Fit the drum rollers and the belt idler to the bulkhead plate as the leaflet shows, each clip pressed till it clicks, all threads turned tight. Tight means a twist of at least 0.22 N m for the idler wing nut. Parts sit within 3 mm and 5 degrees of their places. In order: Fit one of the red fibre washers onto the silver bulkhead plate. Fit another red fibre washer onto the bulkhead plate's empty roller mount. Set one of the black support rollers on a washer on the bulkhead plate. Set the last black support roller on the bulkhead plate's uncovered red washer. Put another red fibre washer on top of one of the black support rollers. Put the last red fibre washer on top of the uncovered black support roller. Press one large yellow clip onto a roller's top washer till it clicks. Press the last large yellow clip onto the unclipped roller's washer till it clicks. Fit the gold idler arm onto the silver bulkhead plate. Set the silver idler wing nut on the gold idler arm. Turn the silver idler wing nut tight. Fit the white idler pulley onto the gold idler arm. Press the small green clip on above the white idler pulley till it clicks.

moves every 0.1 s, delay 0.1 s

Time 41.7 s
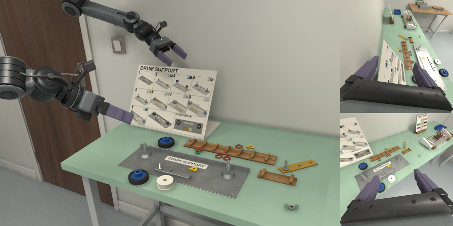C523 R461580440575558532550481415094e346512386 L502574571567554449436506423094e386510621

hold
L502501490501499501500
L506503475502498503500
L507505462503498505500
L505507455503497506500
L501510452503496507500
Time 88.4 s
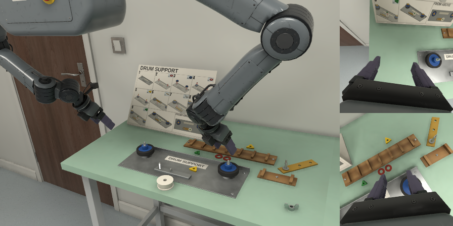C523 R537635481539584537568500427047e558527413 L423625528538583541574500432085e330539530

R493514542499481501500
R494514532500484500500
R497512522500488500500
R498508511
R500502504500498500500
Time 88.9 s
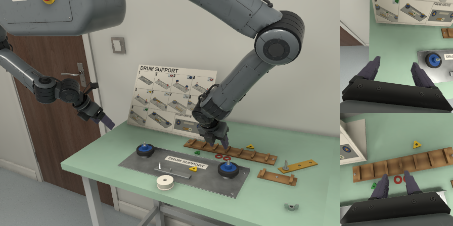C523 R535641500527585546586500450044e558531422 L423625528538583541574500432085e330539530

hold
hold
hold
hold
R500500500500500501460
R500500500500500500460
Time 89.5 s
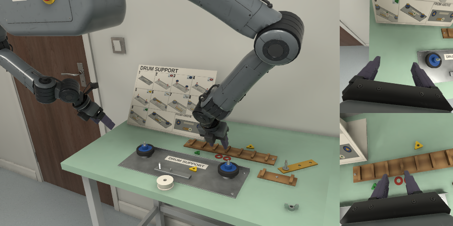C523 R535642500526585546587500451044e558532423 L423625528538583541574500432085e330539530

R500500500500500500460
hold
R500500500500500500468
hold
hold
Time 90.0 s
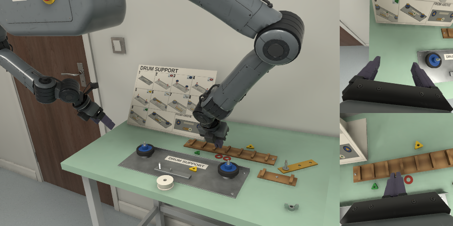C523 R535642500526585546587500451000e558532423 L423625528538583541574500432085e330539530

hold
R500505500
R501514499
R501519499
R500517499
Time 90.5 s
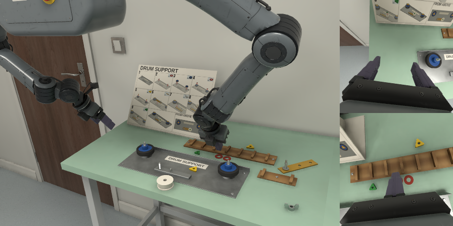C523 R535646500526585546587500451000e557533423 L423625528538583541574500432085e330539530

R500513499
R500510500
R499507499
R496504496
R494504494
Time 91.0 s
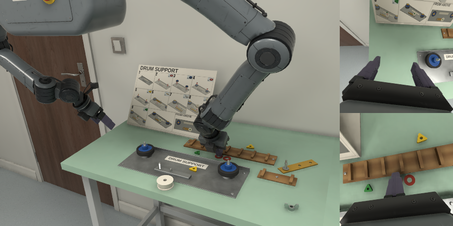C523 R535651500526585546587500451000e554537425 L423625528538583541574500432085e330539530

R492504492
R493499494499500500540
R494491495499500501540
R499482500500500500540
R502477501500500500540
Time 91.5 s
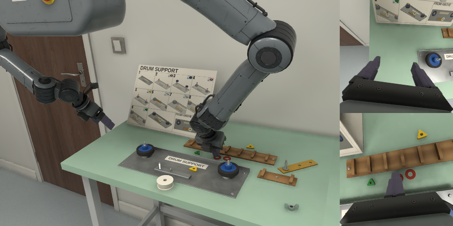C523 R532648497526585546587500451000e554536424 L423625528538583541574500432085e330539530

R500482500500500500540
R500492500500500500528
hold
hold
hold
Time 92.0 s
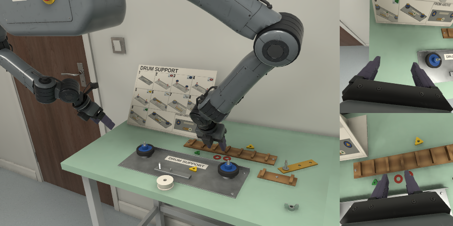C523 R532642497526585546587500451044e557532422 L423625528538583541574500432085e330539530

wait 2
R510499496500509500500
R519497491499517501500
R520499490499517501500
R517501493499514500500
R509502496500509500500
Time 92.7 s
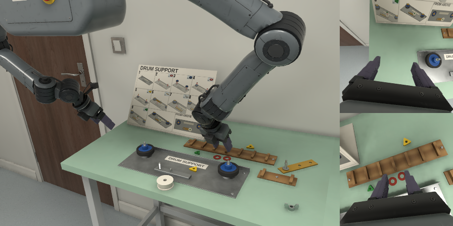C523 R539641495533586540576500435044e557532420 L423625528538583541574500432085e330539530

R502501498500503500500
hold
hold
R503512502
R505524503
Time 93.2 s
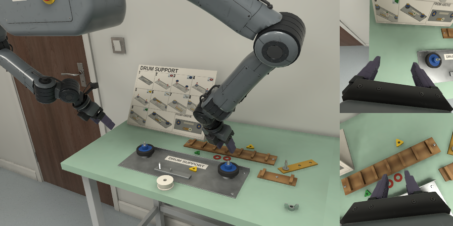C523 R541642493536586536571500430044e557532420 L423625528538583541574500432085e330539530

R503524503
R501517501
R500509500
hold
hold
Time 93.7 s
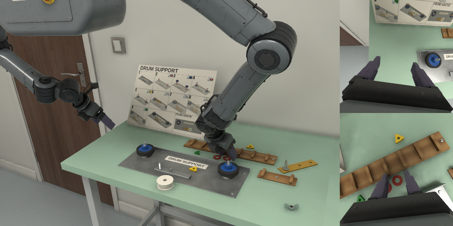C523 R542650494536585538571501430044e554537422 L423625528538583541574500432085e330539530

R500494499
R499483498
R498477498
R497481496
R497490497
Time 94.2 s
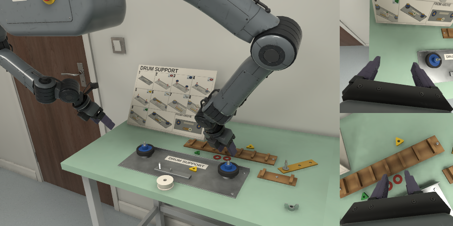C523 R542646494536586537571500430044e556533420 L423625528538583541574500432085e330539530

hold
hold
R500500500
R500502500
R502512503
R504522505
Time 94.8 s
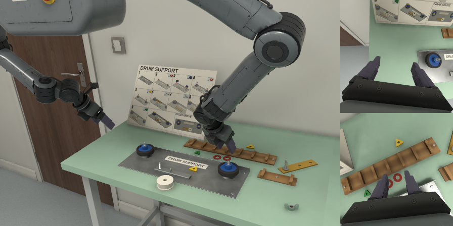C523 R541642493536586537571500430044e557532419 L423625528538583541574500432085e330539530

R503522504
R502517502
R501510500
hold
hold
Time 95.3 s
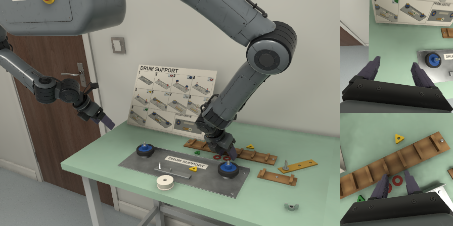C523 R542650495536585538571501430044e554537422 L423625527538583541574500432085e330539530

hold
R500494499
R499482499
R498477498
R497481496
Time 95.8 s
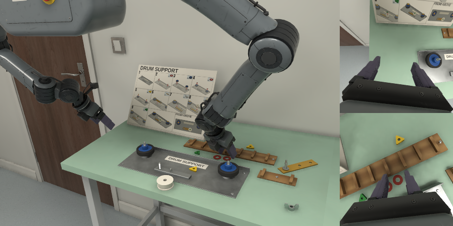C523 R542647494536586537571500430044e555535421 L423625528538583541574500432085e330539530

R497489496
hold
R500500500
hold
R500501500
R502508502
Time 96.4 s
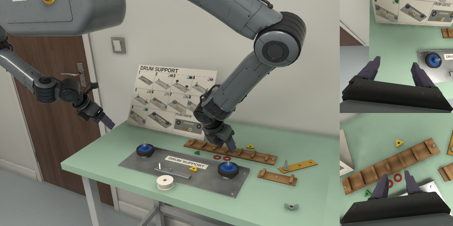C523 R541642493536586537571500430044e557532419 L423625528538583541574500432085e330539530

R503516503e497507509
R502518503
R502517503
R501515501
R500510500
